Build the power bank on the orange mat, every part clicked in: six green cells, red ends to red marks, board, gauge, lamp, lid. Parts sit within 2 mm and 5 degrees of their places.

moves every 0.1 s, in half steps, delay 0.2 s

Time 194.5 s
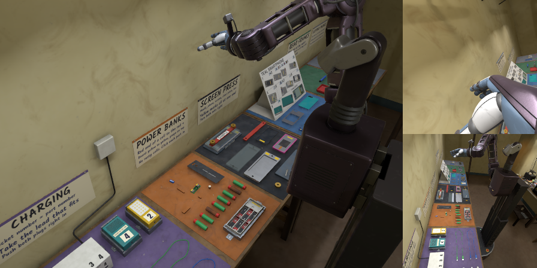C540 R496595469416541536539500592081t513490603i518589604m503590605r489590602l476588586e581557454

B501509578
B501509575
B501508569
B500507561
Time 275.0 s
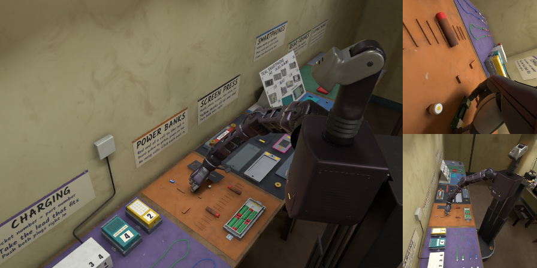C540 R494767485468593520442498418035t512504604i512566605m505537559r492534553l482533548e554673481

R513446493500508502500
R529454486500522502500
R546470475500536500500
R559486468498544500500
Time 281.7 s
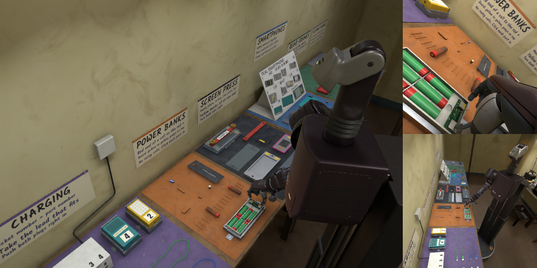C540 R556756459500600500424500565027t513511604i513566605m505536562r492534555l482533550e630675441

R498506498t500502500
R498506500t500502500
R498506500t500507499i500494499m500500499r500500499l500500499
R498506498t500501500i500499500m500500501r499500500l501500500
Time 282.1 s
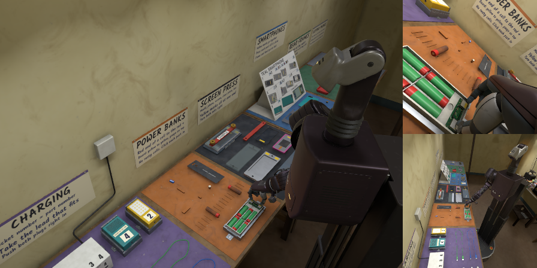C540 R556758458500600500424500565021t513515604i513561605m505536562r492534555l482533550e630676440

R498506498t500505499i500495499m500500499r500500499
R498506498t500499501i500503501m500500501r500500501l500500501
R498508500
R498510498
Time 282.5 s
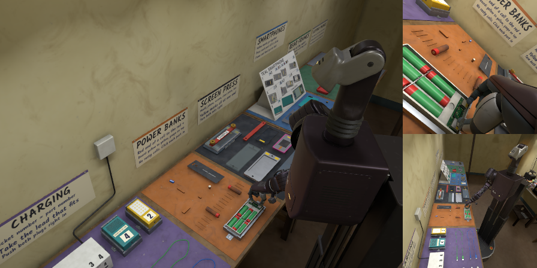C540 R556759459500600500424500565015t513519604i513558605m505536562r491534555l482533550e630677440

R498516498
R498520498
R500520500500500500500
R500522500
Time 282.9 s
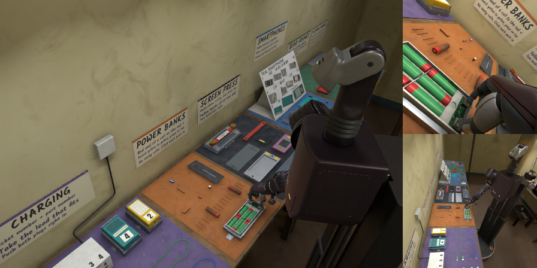C540 R556761459500600500424500565018t512518605i513561605m505536562r492534556l482533550e629678439

R500522500
R500520500e496506498
R500506498t501501500e500500502
R500492498
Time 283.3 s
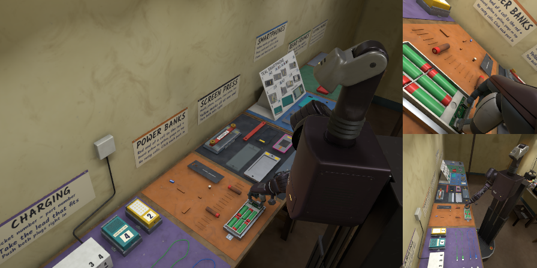C540 R556761459499600500424500565019t512517604i513560605m505536562r492534556l482533550e629678440

R500478498
R500466498
R500472496
hold
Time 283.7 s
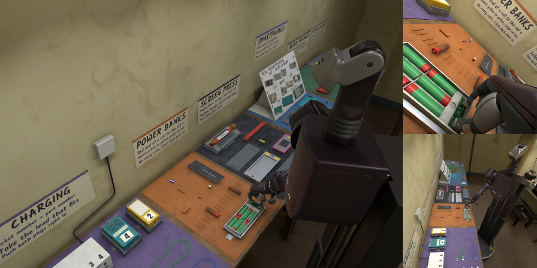C540 R556758459500600500424500565018t513518604i513561606m505536562r492534556l482533550e630676441

hold
hold
hold
hold
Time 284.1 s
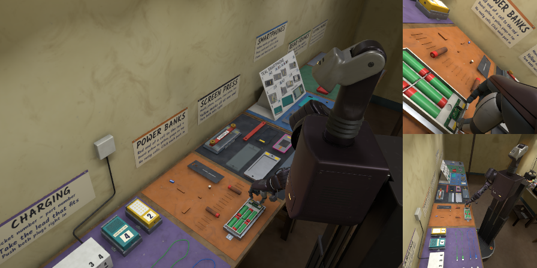C540 R557756458500600500424500565018t513518604i513561606m505536562r492534556l482533550e631675441

Rt500499500i500501500
Rt499493501i499508501
Rt500486502i499516501
Rt500477500i500524499
Rt501481499
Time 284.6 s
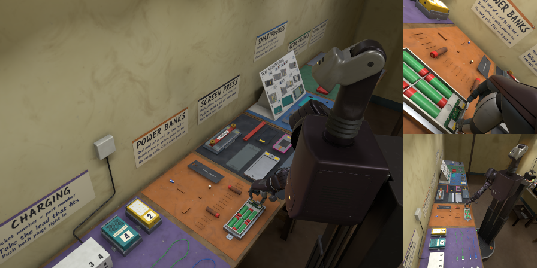C540 R557756458500600500424500565028t512512606i512569607m505536563r492534556l482533550e631675441

Rt500484497i501512497
hold
hold
hold
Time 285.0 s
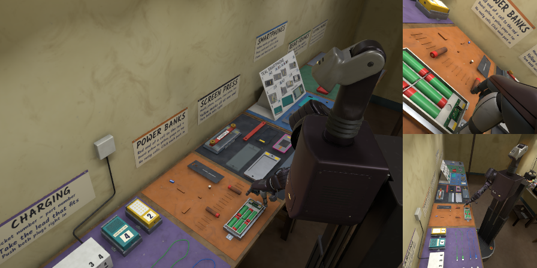C540 R557756458500600500424500565056t513492604i513586605m505536563r492534556l482533550e631675441

R486500503502498500500t500508500i499493497
R473500510502498498500t500512497i500488491
R457500517504498496500t500513494i500488490
R446500520504498494500t500513487i500490488
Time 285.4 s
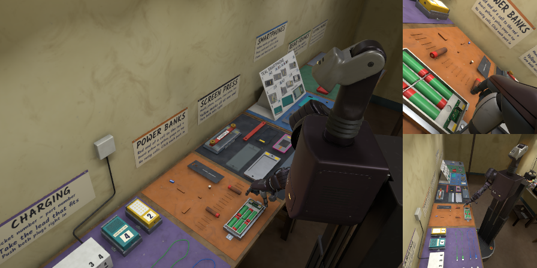C540 R555756459500600501424500564053t513494604i512581605m505536563r492534556l482533550e630675441

R448498518504498496500t500511489i500490493
R461498515504498496500t500511492i500496496
R479498508t500503497i501498499
R492500501t500503499i500499500
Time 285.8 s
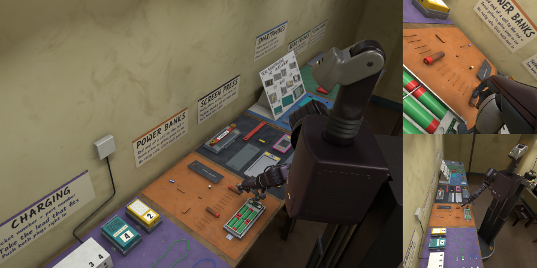C540 R546756463503600503423500563027t513511591i513566592m505536563r492534556l482533550e623680447

Ri500496499m500500499r500500499l501500499
Ri500498500m500501500l501500500
Ri500498500m500500499
Rt501501500i500500501m500500501
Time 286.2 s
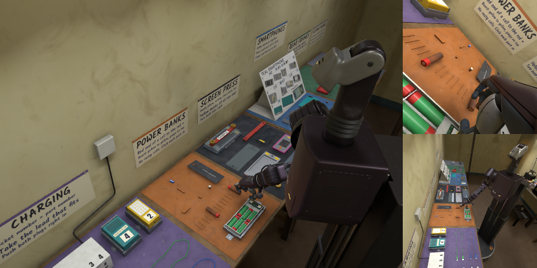C540 R545756464503600504422500563024t513514590i513564591m505536562r492534556l482533550e622681448

R498498498t500501500i500497500m500500499l500500499e501502510
Ri500501500m500500501l499500500e505506514
Ri500501500l499500500e509514517
Rl500500501e509518515
Rl501500500e511522515
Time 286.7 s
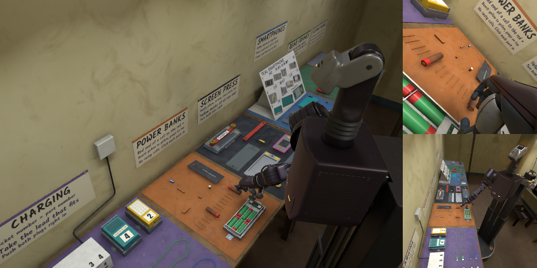C540 R545756463503600504423500563022t513515590i514563591m505537562r492534555l482533550e623681449

Rr500500501e509520515
R498500500t501500500e507520513
Re505516510
R496502498
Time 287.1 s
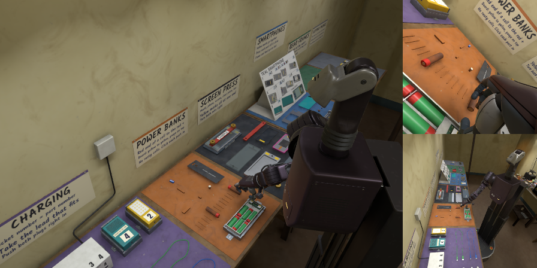C540 R545755463503600504422500563023t513515590i513564592m505537563r492534556l482533550e625686452

hold
hold
hold
hold
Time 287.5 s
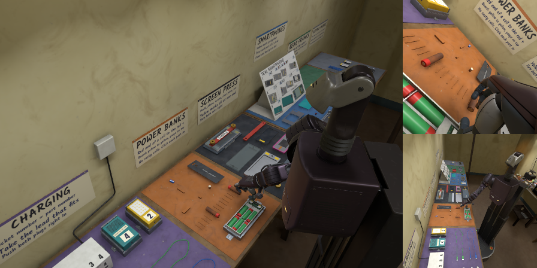C540 R545756463503600504422500563022t514515590i513564592m505537563r492534556l482533550e625687452

R483502507
R463504515502498498500
R428508529506496494500
R401512540509494491500
R380514549511494491500e384556549
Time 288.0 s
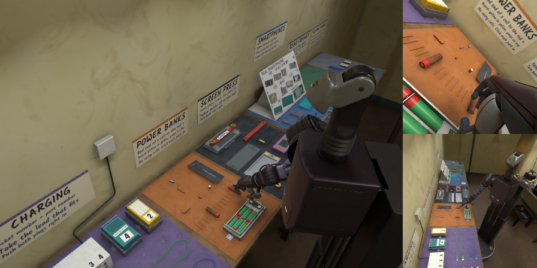C540 R543756465503600504422500563022t514515590i513564592m505537563r492534556l482533550e623689454

R372516552513494491500e374552542
R367514554513494491500e367544532
R367514554513494489500e364536522
R370514552513494491500
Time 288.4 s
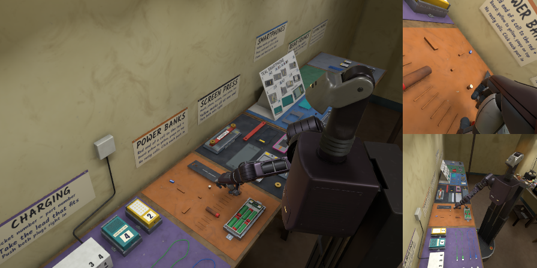C540 R522759473509599511420500560022t514515590i513564592m505537563r492534556l482533550e603699462

R370514552513494491500
R368514552513494493500
R370514552513494493500
R374514550513492493500
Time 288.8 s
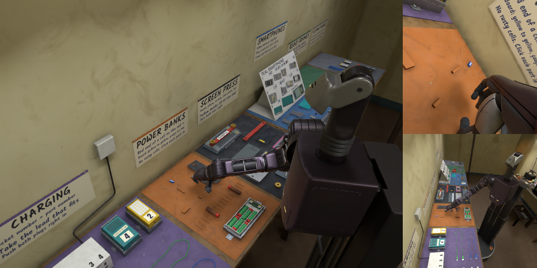C540 R498762484515597520418501557022t514515590i513564592m505537563r492534556l482533550e577705464

R384512545511494493500
R409508535508494495500
R438504521506496496500
R471502508
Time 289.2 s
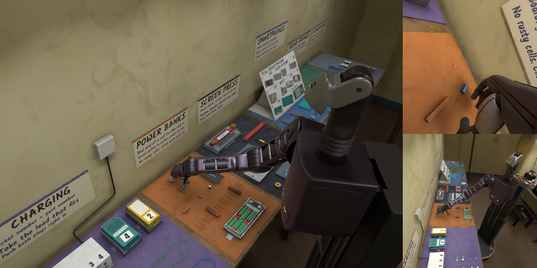C540 R474765495520594528416502554022t514515590i513564592m505537563r492534556l482533550e550704461

R492500501
R500500498502500502500
hold
hold
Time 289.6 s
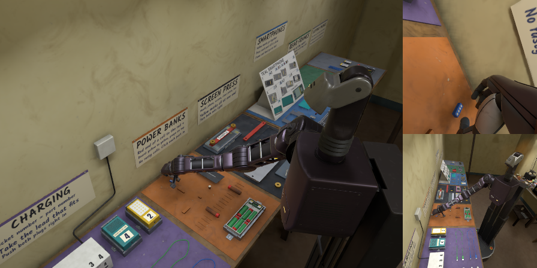C540 R466765498521593530415502552022t514515590i513564592m505537563r492534556l482533550e539700458

hold
R502498498
Ri500499500
R502500498t500503500i501496499m500500498r500500499l500500499
R502504496t499500500i500499500m500500499l500500501
